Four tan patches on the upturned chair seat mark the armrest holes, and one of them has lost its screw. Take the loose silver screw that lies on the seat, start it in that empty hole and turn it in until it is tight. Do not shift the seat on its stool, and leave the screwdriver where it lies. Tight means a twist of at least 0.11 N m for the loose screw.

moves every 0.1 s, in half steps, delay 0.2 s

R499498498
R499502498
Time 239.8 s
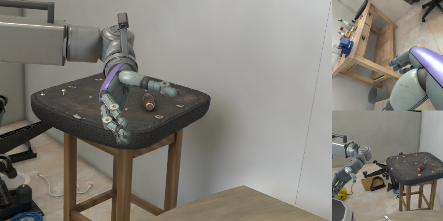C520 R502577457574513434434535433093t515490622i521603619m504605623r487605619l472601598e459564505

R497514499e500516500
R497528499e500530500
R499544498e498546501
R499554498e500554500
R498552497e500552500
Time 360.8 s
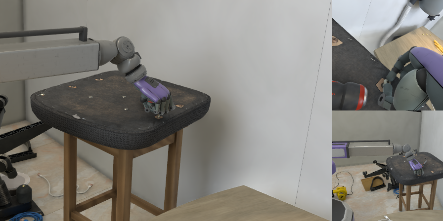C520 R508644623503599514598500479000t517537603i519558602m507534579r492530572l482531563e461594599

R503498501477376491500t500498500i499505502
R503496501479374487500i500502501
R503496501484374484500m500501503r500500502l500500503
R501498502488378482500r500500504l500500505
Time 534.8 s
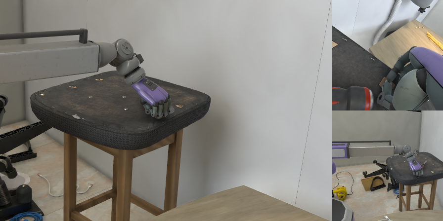C520 R508646623509598517590499456000t519538603i519557603m507534580r492530572l483531564e459596605

R498494497495464503500i498507502m500501503r500501503
R502492499489438502500i499504501m500501503r500500502l500501502
R503492498484410501500i500501500m500501503
R503494498478390500500
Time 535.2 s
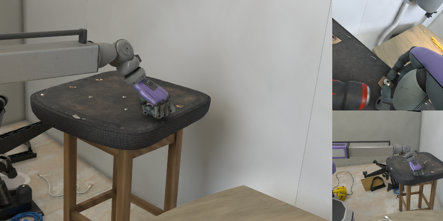C520 R507646623504599515596500473002t518532604i518563605m507535584r492531577l482532569e460595600

R503496501477378494500l500500501
R503498501479374490500
R503498501483372485500
R501498502485372481500
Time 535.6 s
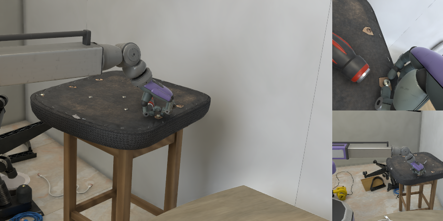C520 R508646622500600500589500545003t518532604i518564604m507536586r492531578l482532570e467594589

R501498502489384481500
R500500500494402484500
R500502500499432488500
R500500500501466494500
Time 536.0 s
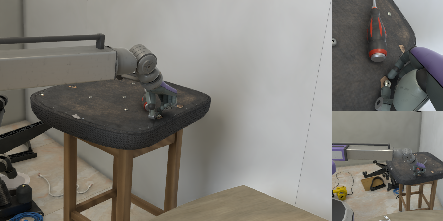C520 R509646623514599495530501596003t518532604i518564604m507536586r492531578l482532571e478594582

hold
hold
hold
R499500498t500502500i500499500
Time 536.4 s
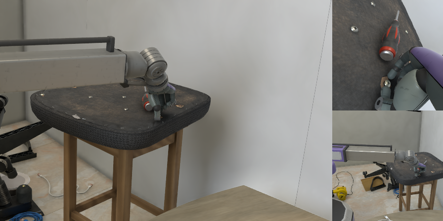C520 R509646623519598499508500600003t518532604i518564604m507536586r492531578l482532571e480595581

Rt499505500i500496500
R499502498500502500500
R499502498500504500500i501496499
R499502498500504500500t501500500i500495499
R499502498500504500500t501497500i501496499
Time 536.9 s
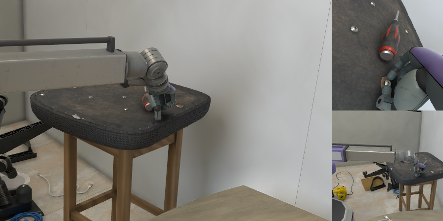C520 R509646623519598499509500600000t517536604i519561604m507536586r492531578l482532571e480595581

R499500498499508503500t501501498i501498499r500500499l501500499
R499500498499514503500t500503498m500499497r500499497l501500497
R499500498501526504500t500504498i500497498m500498496r500499496l501499497
R498500497503544508500t500503499i500496499m500498496r500499496l501499497
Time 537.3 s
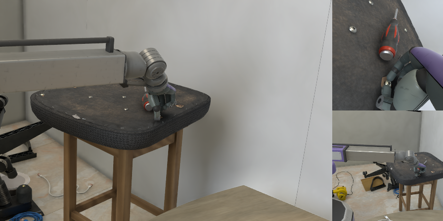C520 R509647623517598497514500599000t518536603i520558603m507536586r492531577l482532569e480595581

R498500497507576514500m500499496r500499496l501499497
R499502496509606518500
R499502496515624519500t500503499r500500497
R498504494519628514500
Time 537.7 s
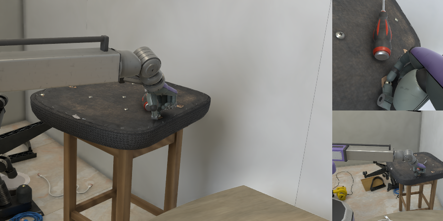C520 R508646622506600496557500582000t518537602i519557603m507534581r492530573l483531565e472595584

R497504495521628510500
R497504495523628506500
R495504496524628501500
R495504496523622494500
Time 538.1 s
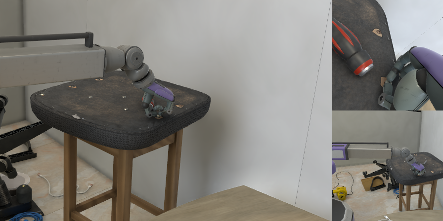C520 R508646623498600506598500522000t517538602i519557603m507534580r492530572l483531565e463595594

R495504496514580496500
hold
R498504497500508500500
hold
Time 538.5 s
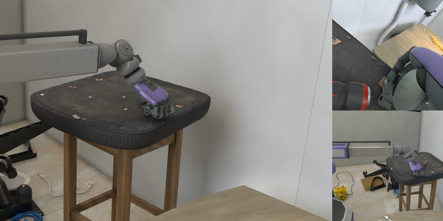C520 R508646623509598518590500456000t518538603i519557603m507534580r492530572l483531565e459596605

hold
R499500498500498500500t500501500i500499500
R499496498498494501500t499500500i500500501r500500501
R499494498497486502500t500499500i500501500r500500501
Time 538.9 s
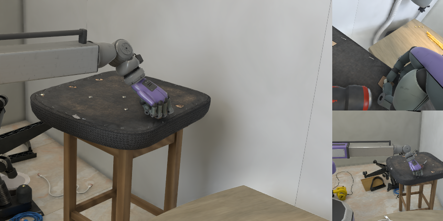C520 R508646623509598517590500456000t518538603i519557603m507534580r492530572l483531565e459596605

R501494497497474502500r500500499
R502492499491450501500t500498500i500501500r500500499
R502490499487424502500t500498500i500501500
R503490501481400501500t500496500i499504500
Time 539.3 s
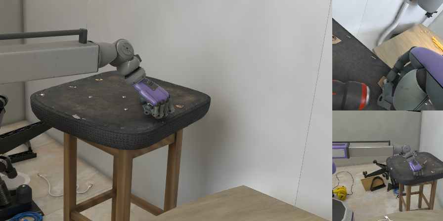C520 R508646622504599515596500473000t518537603i519559603m507534580r492530572l483531565e459595601

R502492499477384498500m500500502r500500501l500500502
R504494499477374491500t500498501i499503501m500501503r499501503
R503496501479372487500t500499501l500501502
R503500501484372484500i500501501m500501503r499501503l500501502
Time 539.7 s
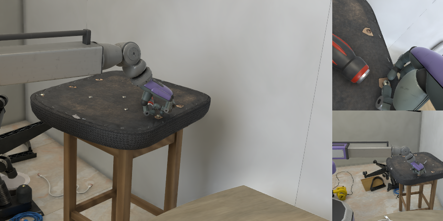C520 R508645622499600500589500545000t518533603i518562603m507534582r492530574l482531566e466593590

R501502502488376482500m499501503r500501503l500501502
R501504502492394481500l500501502
R500504500497416485500m500501502r500500501l500501503
R497504499500450493500
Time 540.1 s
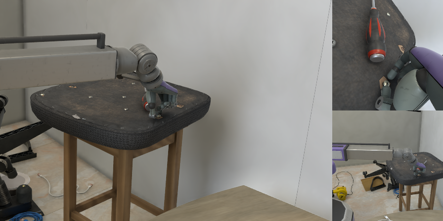C520 R509645623514599495530500596002t518533604i518563604m506536585r492531577l482532568e477594582

R499502498
R499500498500496500500m500500501
hold
hold
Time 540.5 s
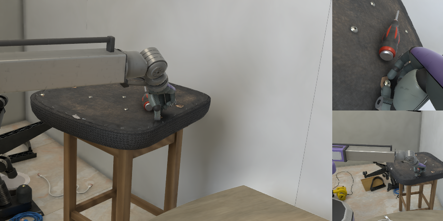C520 R509646623519598498508500600002t518533604i518563604m507536587r491531578l482532570e480595581

Rt500503500i500497500
R497500499t499505500i500496499
R497502499500502500500t500504500i501496499
Rt500503500i501496499
R500500500501504502500t500499500i500499500
R500500500501506502500t501501498i500497499m500499498r500499497l501500499
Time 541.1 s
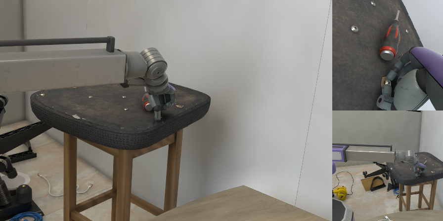C520 R509646623519598498509500600000t517536604i519560604m507536587r491531578l482532570e480595581

R499500498501508502500t501502498m500499496r500499496l501499497
R499500498499514503500t501504499i501497499m500498496r500499496l501499497
R499500498501526504500m500499496r500499496l501499497
R501500497503544508500i500497499m500499497r500499496
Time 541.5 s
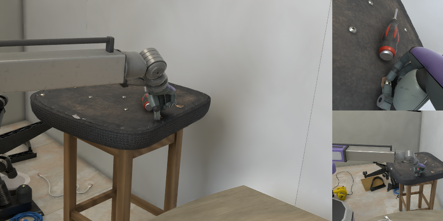C520 R509646623517598498513500599000t518537603i519558603m507535584r491531576l482532568e479595581

R499502496506576513500t500503499m500500497
R499502496509606518500i500497499
R498502497515624519500
R497504495520628516500
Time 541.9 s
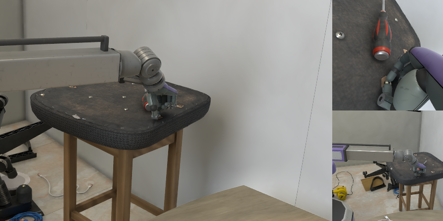C520 R509646622509600495548500588000t517537603i519558603m507534580r492530573l483531565e472595584

R497504495521628510500
R497504495522628504500
R495504496523628499500
R495504496524622496500
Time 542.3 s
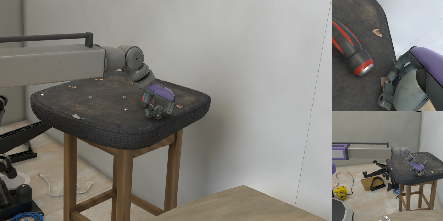C520 R508646622498600506598500522000t517538602i519557602m507534580r492530573l483531565e462595594

R495504496514580496500
R498504497505536497500
hold
hold
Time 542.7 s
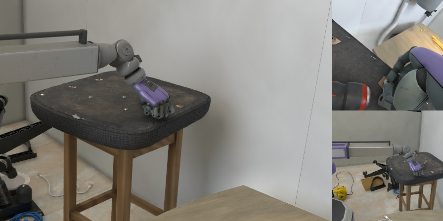C520 R508646623509598518590500457000t517538603i519557602m507534580r492530573l483531565e459597605

hold
R499500498499498503500m500500501
R499496498499494503500t500499501i500501501m500501502r500501501l500501502
R499494498498486501500t500496501i499505502m500501505r500501503l500500504
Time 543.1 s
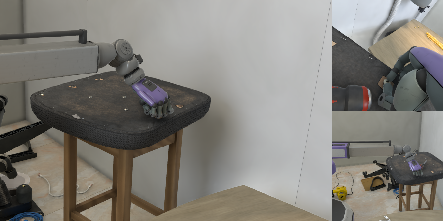C520 R508646622508598517590500456000t518538603i519557603m507534580r492530573l483531565e459596605

R499494498496474501500t500495501i499506502m500501505
R502492499489450502500i499506502m500501505r500501503l500501503
R502492499485424503500l500501502
R503490498481398501500i500501500
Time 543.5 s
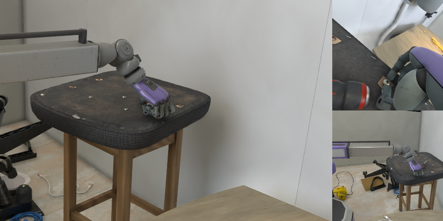C520 R508646623504599515596500473001t517533604i518562604m507536585r492531576l482531568e459595601

R502492499479384497500l500501502
R504494499478376493500
R503496501479372487500
R503498501483372482500
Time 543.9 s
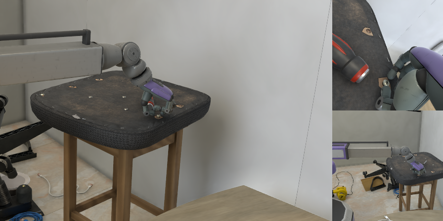C520 R508645622499600500590500544002t518532604i518563605m507536587r492531578l482532570e465594590

R501500502488374482500
R501504502493392483500
R501506502497416485500
R498504501499452491500
